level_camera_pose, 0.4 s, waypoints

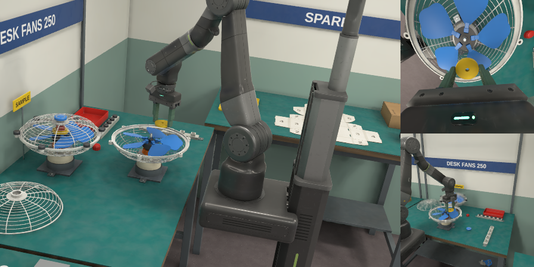R -61 675 1683, -1 100 1, -85 -1 52, 55. Base. Camera 865, 4 39 92, 99 -12 0
R485669671499600501415499552055 B500500500

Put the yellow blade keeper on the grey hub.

R476669657500600500413500549045
